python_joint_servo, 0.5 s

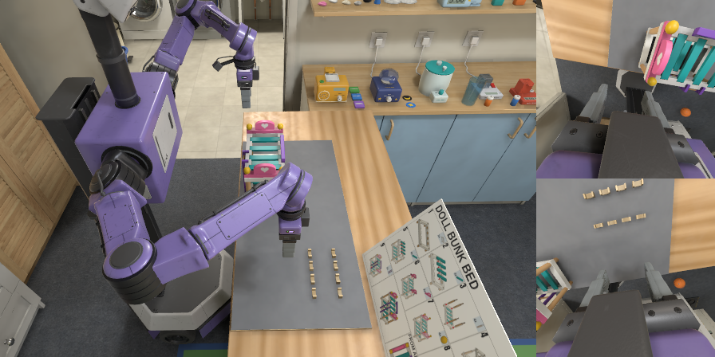R joints 119 67 69 106 -40 -114 75, 479 -320 191, 0 0 -100, 0 -100 0, 65. L joints 151 62 53 128 -22 -109 93, 361 216 259, 0 -2 -100, 0 -100 2, 63. Torso joints 704. Base. Camera 434 -801 926, 0 69 -72, 100 -1 -1
right.servo_j([2.072, 1.164, 1.211, 1.853, -0.704, -1.983, 1.315])
right.gripper.move(0.065)
left.servo_j([2.644, 1.074, 0.933, 2.240, -0.385, -1.896, 1.615])
left.gripper.move(0.063)
torso.move(0.704)
base.move(0.000, 0.000, 0.000)

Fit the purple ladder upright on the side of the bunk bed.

left.servo_j([2.650, 1.084, 0.926, 2.239, -0.383, -1.918, 1.618])
